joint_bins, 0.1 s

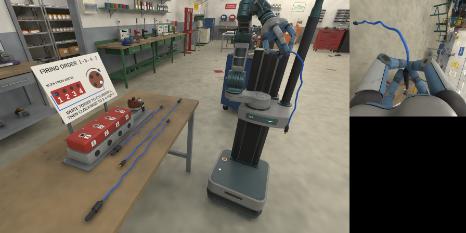R joints 80 -84 -16 81 -61 54 74, 401 63 501, 55 56 -62, 81 -20 55, 11, tips 0 -16 153, 8 0 153, 0 14 153, -25 0 157. Torso joints 573. Base. Camera 1278 33 617, -76 -42 -49, -48 87 0

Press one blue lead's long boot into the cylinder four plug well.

128 128 128 128 128 128 128 0 128 128 128 128 128 128 128 128 128 128 128 128 128 128 128 128
